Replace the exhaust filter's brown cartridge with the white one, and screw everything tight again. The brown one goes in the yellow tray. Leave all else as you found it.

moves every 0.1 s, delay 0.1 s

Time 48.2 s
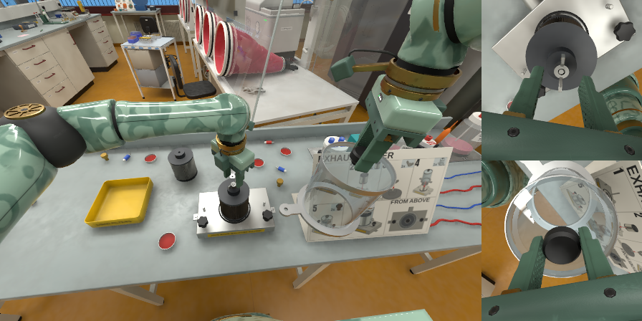C546 R554563305500600500533500594037e620522279 L495608328500600500573500432040e428545300

L499514499500491500500
L500514499
L500510499500499500500
L500505500500500500469
hold
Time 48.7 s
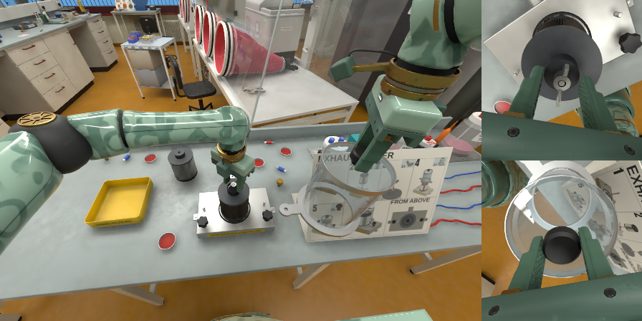C546 R554563305500600500534500594037e620522279 L495614328500600500579500438040e429548300

hold
hold
L499498499
L500493499
L498486500500501500500
L491481502500507500500
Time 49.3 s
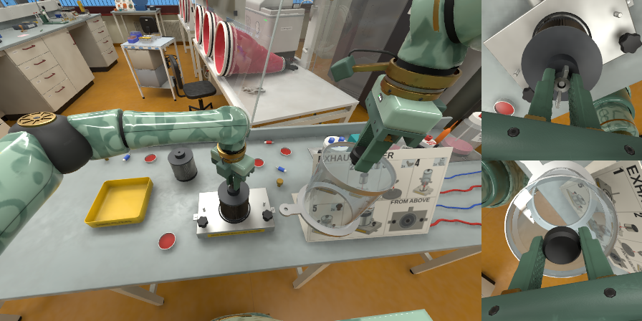C546 R554563305500600500534500594037e620522279 L495612328500600500578500438017e428546300

L480480507500516500500
L465487513500530500500e473506494
L453498517500540500500
L449513518500542501500
L455525517500538501500
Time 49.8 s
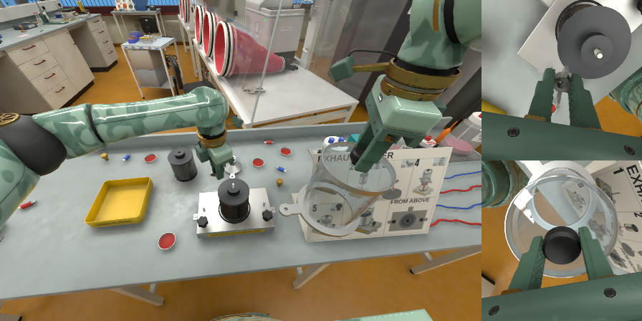C546 R554563305500600500533500594037e620522279 L478607335501600500539500408017e414551296

L473540510500524501500
L489551504500510500500
L497555500
L500551499
L501542499
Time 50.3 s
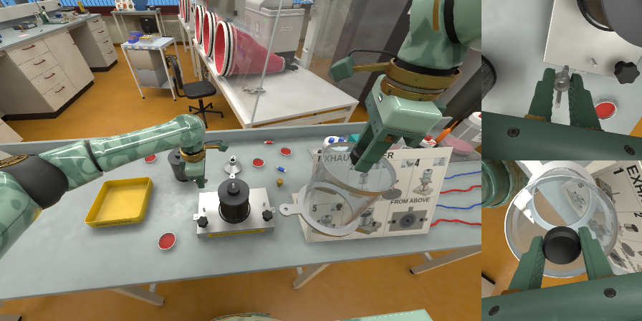C546 R554563305500600500534500594037e620522279 L468631339500600499509499400017e413568292

L501530499501500500500
L501524499
L501519499
L500512499
L500505499501500500523
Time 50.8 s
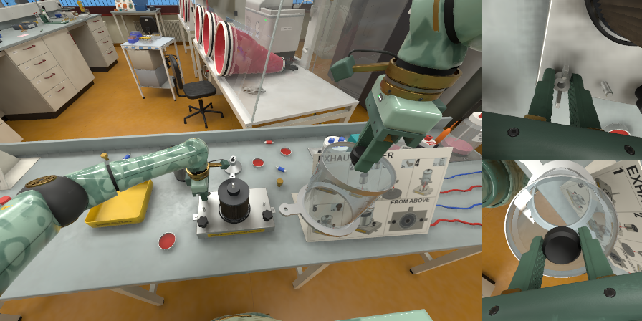C546 R554563305500600500533500594037e620522279 L468646339500600499509499400017e416574290

hold
hold
L500500500
hold
hold
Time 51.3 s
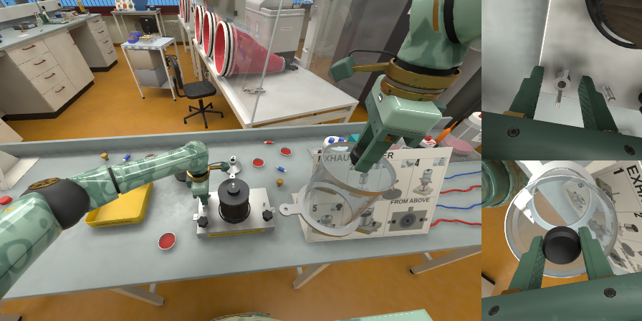C546 R554563305500600500533500594037e620522279 L468647339500600500509500400040e416575290

hold
L499483499
L498465499
L497451500
L498444499499499500520
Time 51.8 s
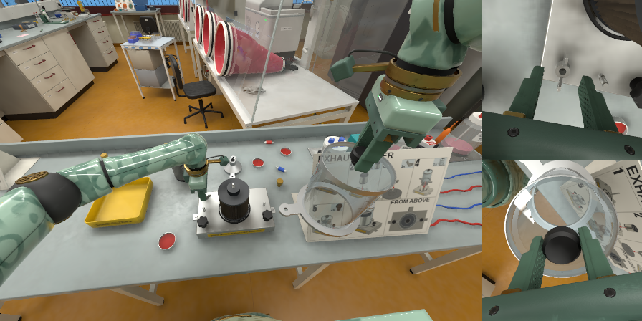C546 R554563305500600500534500594037e620522279 L467634339500600501509501400040e413568291

L501440499
L506442497500495500500
L522454491500482500500
L539470485499469500500
L548485482499462500500
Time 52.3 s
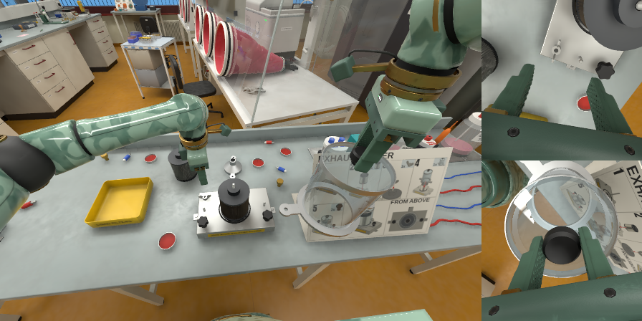C546 R554563305500600500534500594037e620522279 L476609335500600500535500406060e415551296

L549495481500461500500
L540503484500467500500
L527507488500477500500
L514513493500488499500
L506518497500495499500
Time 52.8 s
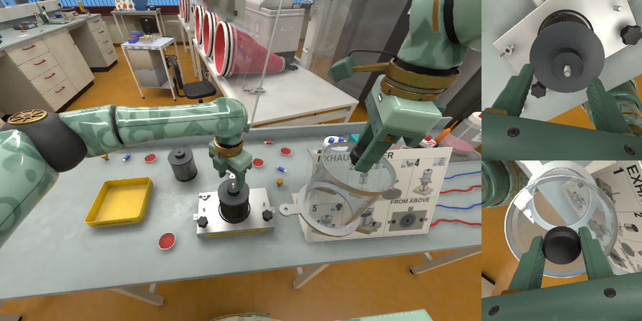C546 R554563305500600500534500594037e620522279 L495611328500600500576500435060e428547300

L501521499
L500519500
L499513500
L499505499500500500465
L500501499
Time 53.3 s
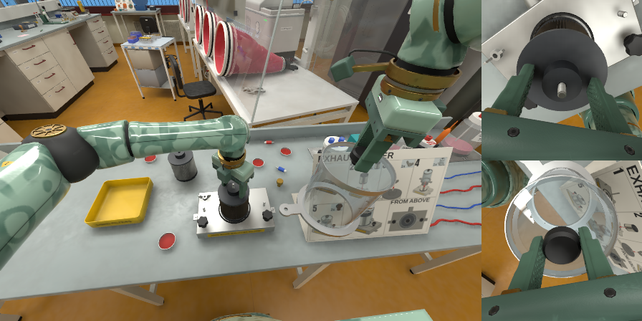C546 R554563305500600500533500594037e620522279 L495619328500600500577500437045e429553299

hold
hold
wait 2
L500486499
L500471499
L500456500
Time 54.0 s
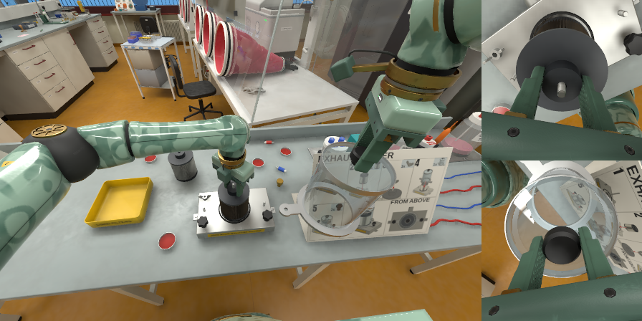C546 R554563305500600500534500594037e620522279 L495615328500600500577500437038e428549300

L500448500
L500442500
L498441500
L489444500501498500500
L477453501501496500500
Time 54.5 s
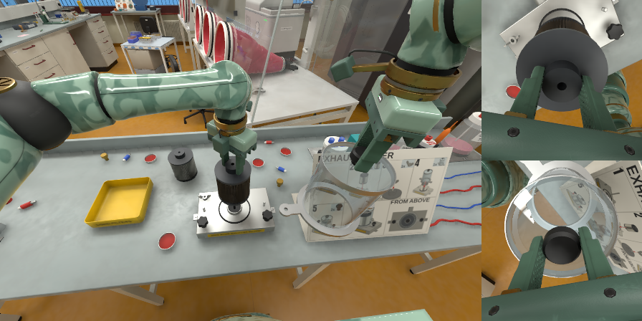C546 R554563305500600500534500594037e620522279 L494587328500600500577500437038e426529299

L461472503500494499500
L447489505500491499500
L439498506500490500500
L439500505500490501500
L440503505499490501500e459507482
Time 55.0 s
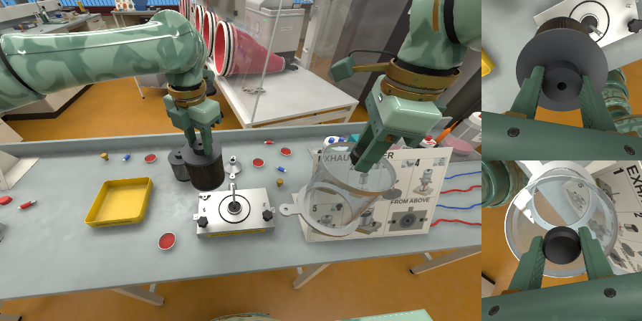C546 R554563305500600500533500594037e620522279 L470578330501600500586500449038e405525291

L440506505500490500500e462511480
L441512505500490500500e465513479
L442517504500490501500
L444520504500491501500
L445522504500491500500
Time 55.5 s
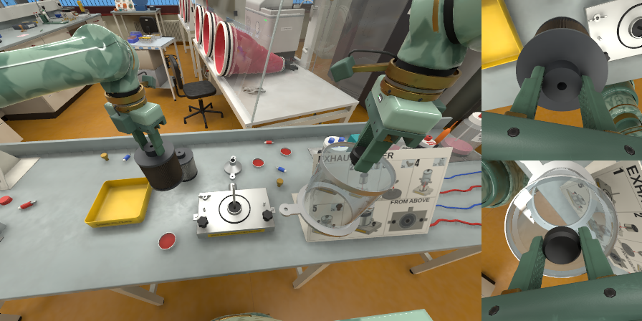C546 R554563305500600500534500594037e620522279 L438584334500600500594500465038e387533280

L445522504500490500500
L445522504500490501500
L446522504500491501500
L446523504500491500500
L448524504500491500500
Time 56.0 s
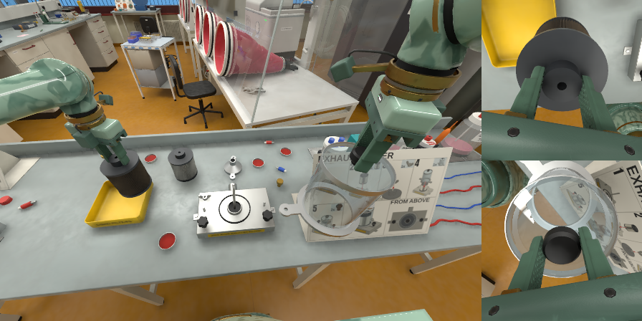C546 R554563305500600500534500594037e620522279 L408597337500600500598500482038e377541270

L453525504500492501500
L469527502501495501500
L485527501
L496516500
hold
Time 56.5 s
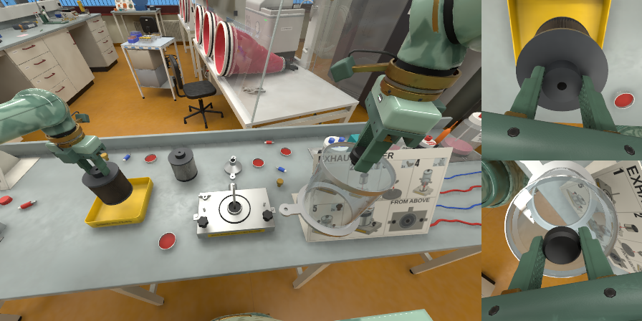C546 R554563305500600500534500594037e620522279 L391612338500600500600500492038e376548268

L501499500500500500500
hold
hold
L500511499
L500523499
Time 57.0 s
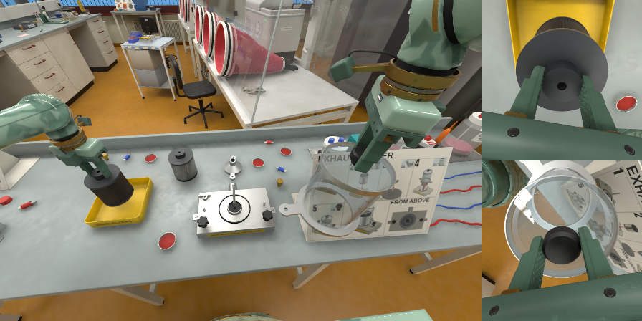C546 R554563305500600500534500594037e620522279 L391613339500600500600500492038e376549268

L501526499
L500522499
L500518499
L500515499
L500509499
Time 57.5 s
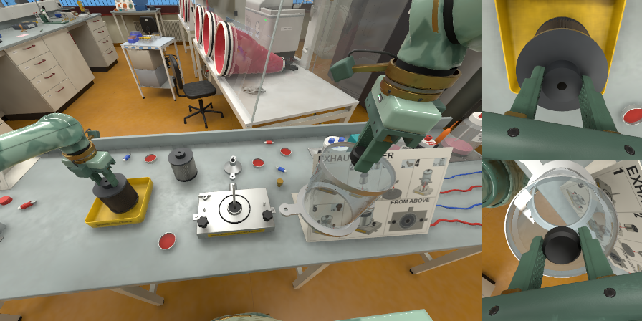C546 R554563305500600500533500594037e620522279 L391626339500600500600500492038e378554269

L500504499500500500522
hold
hold
hold
L500500500
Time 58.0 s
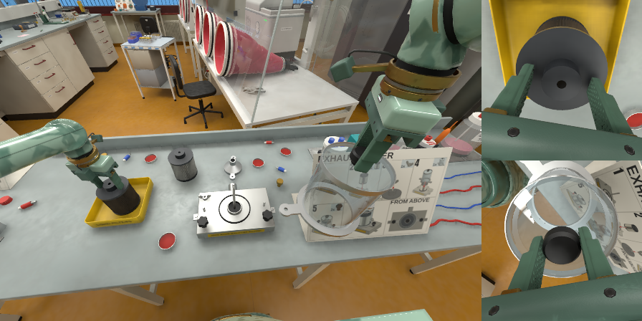C546 R554563305500600500533500594037e620522279 L391628339500600500600500492060e378555269

hold
hold
hold
L501483500
L506469504501499500500
L523475517504498500500
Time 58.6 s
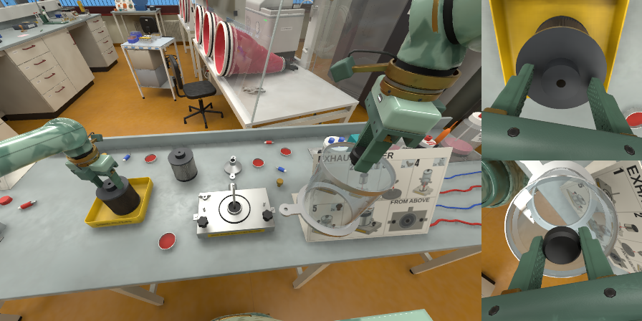C546 R554563305500600500534500594037e620522279 L391623339500600500600500492060e377552269

L540489530507498500500
L548496536508498500500
L550498538509498500500e527500527
L550498538510498500500
L550498537509498499500
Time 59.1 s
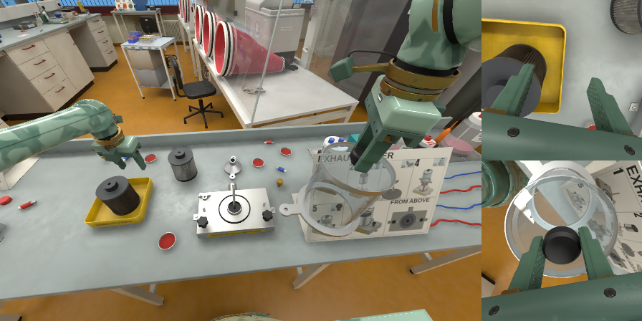C546 R554563305500600500533500594037e620522279 L414618356500599513600501496060e390552283

L550498537509498499500
L548498536509498500500
L539502529508499500500
L528505520506499500500
L514504510504499500500
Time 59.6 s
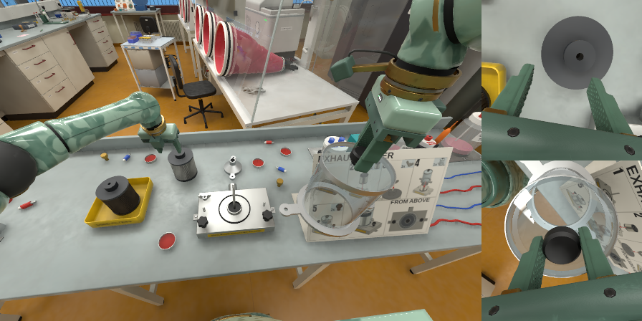C546 R554563305500600500534500594037e620522279 L438619374500596527600500499060e409555294

L504501503
hold
hold
hold
hold
L499509503
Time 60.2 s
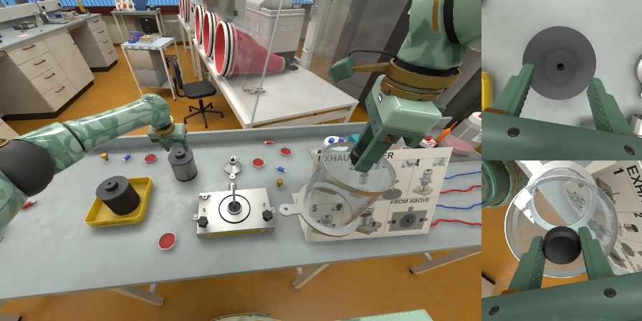C546 R554563305500600500533500594037e620522279 L440619376500596529600500500060e410555294

L498518506
L498520506
L500516505
L500510502
L500505500501500499465
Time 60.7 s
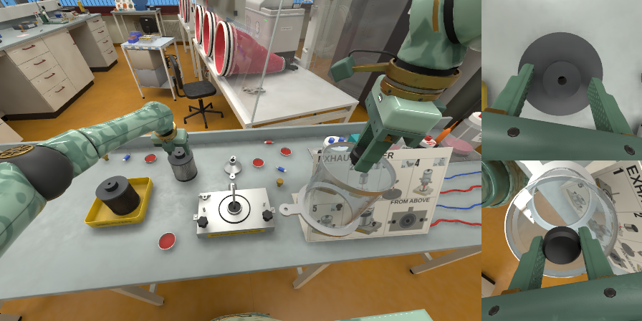C546 R554563305500600500534500594037e620522279 L440628378500596529600500500060e417560295

hold
L499500500500500500500
hold
L500497499
L500485499
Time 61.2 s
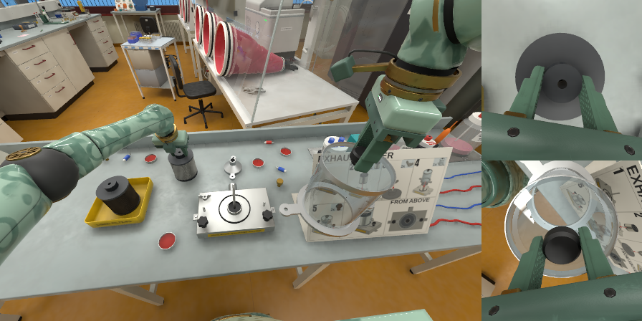C546 R554563305500600500533500594037e620522279 L440629379501596529600499500039e416561295

L500470499
L504456496500501500500e487475500
L509447491500502500500e485470500
L519447483500504500500e483471496
L528452475500507500500e485474496
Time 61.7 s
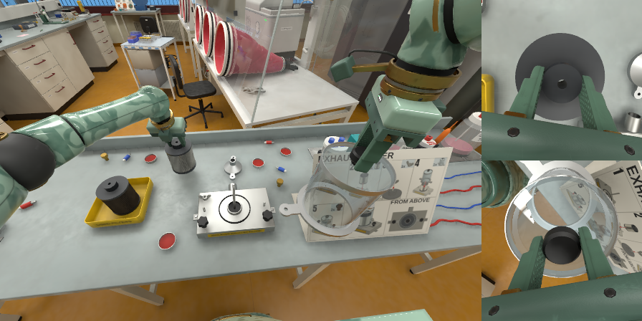C546 R554563305500600500534500594037e620522279 L443609376501596530600500498039e409548294

L534456470499508500500
L537458467499508500500
L537460466499508499500
L538462465500509499500
L541466463500509500500
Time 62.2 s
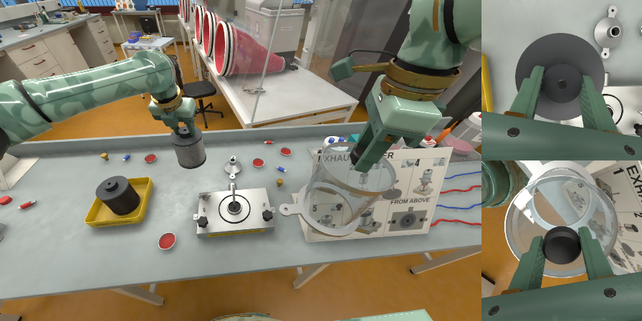C546 R554563305500600500534500594037e620522279 L461586359505596529599499483039e406535293

L543472461499509500500
L546482459499510500500
L547491458500511500500
L547498457501511499500
L545505459500510499500
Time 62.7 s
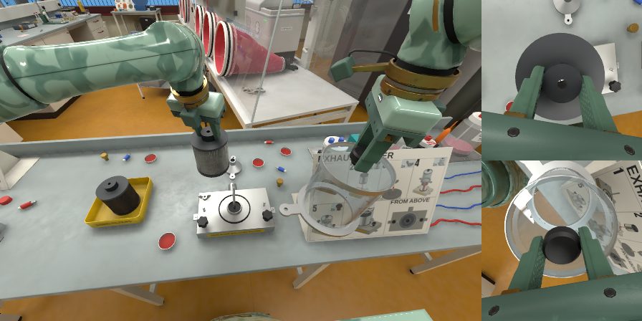C546 R554563305500600500533500594037e620522279 L485577338510596528594500466039e413527295

L530527473500507500500
L514548488
L503554496
L500548498
L499537498
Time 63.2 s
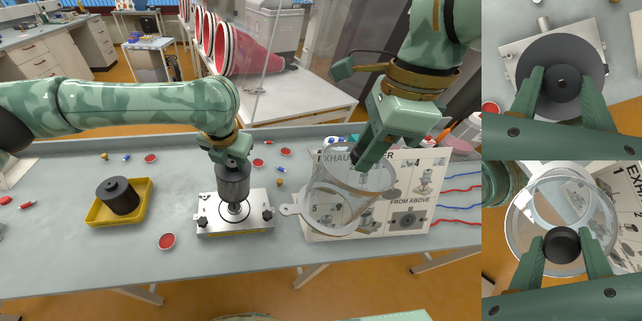C546 R554563305500600500534500594037e620522279 L495596328512596527591500458039e418540298

L500526498
L500520499
L499516499
L499509499
hold
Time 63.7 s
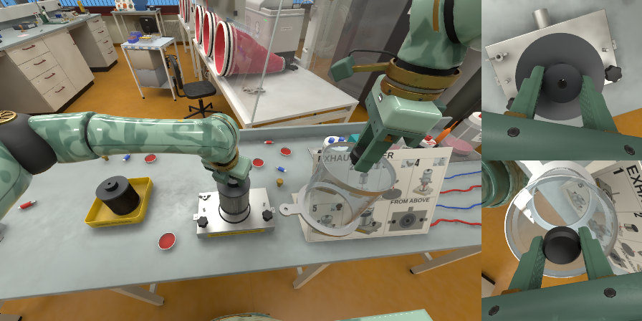C546 R554563305500600500533500594037e620522279 L495609328513596527591500458039e418547298

L500499499
hold
L500500499
L500505499
L500510499
L499512499
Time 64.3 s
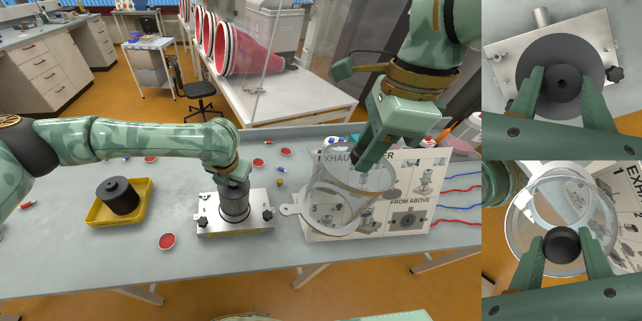C546 R554563305500600500534500594037e620522279 L495611328513596527591500458039e418549298

L499512499
L500512500
L500512499
L499508499
L499504499500500500521
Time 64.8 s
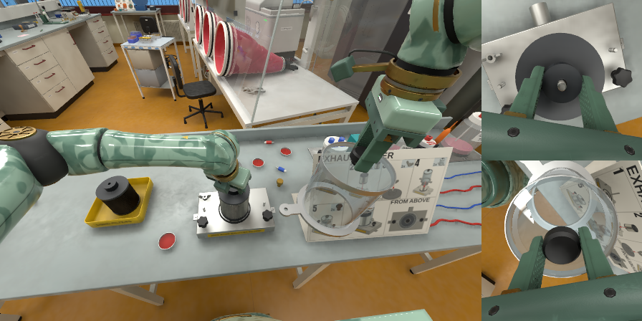C546 R554563305500600500534500594037e620522279 L495619328513596527591500458039e418553297

hold
L500502499
hold
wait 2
L499483500500501500500
L496468501499505502480
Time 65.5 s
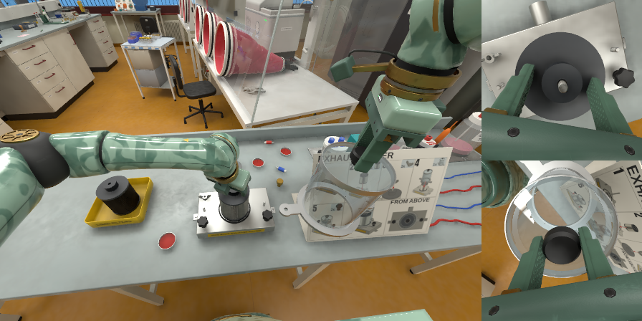C546 R554563305500600500534500594037e620522279 L495618328513596526591500458060e418552297

L479472507497521508500
L461485513494539513500
L451495516491548514500
L450503516489550513500
L457520514490545510500
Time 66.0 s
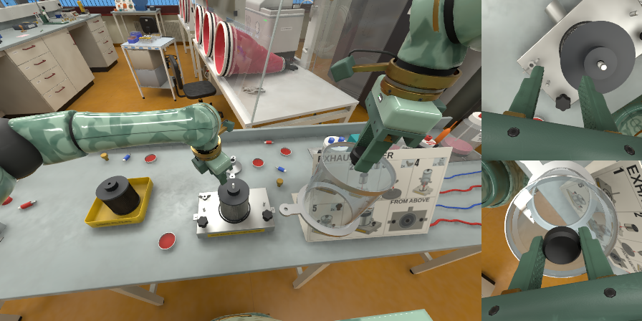C546 R554563305500600500534500594037e620522279 L478609334506599511551506414040e410547295

L468537511492536506500
L482551506495521504500
L496556502
L503552499
L503540499
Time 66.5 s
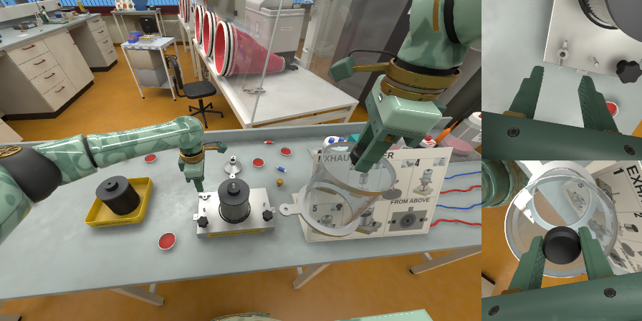C546 R554563305500600500534500594037e620522279 L467632339500600499509499400040e413564293

L502522499
L501507499
hold
hold
L499505499501500500500
